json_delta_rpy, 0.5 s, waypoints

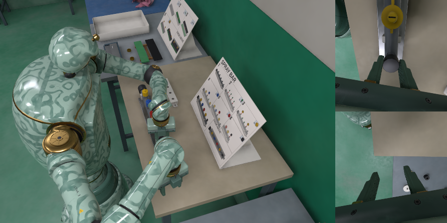R 408 -313 165, 0 1 -100, 90 44 0, 52. L 392 -38 83, 0 0 -100, 100 1 0, 31. Base. Camera 389 -774 1023, 3 69 -72, 100 -8 -3

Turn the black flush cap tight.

{"right": {"position": {"x": 0.3, "y": 0.0, "z": -0.1}}, "left": {"position": {"x": 0.4, "y": -0.3, "z": -0.5}, "grip": 0.38}, "base": {"forward": 0.0, "left": 0.1, "turn_left": 0.0}}
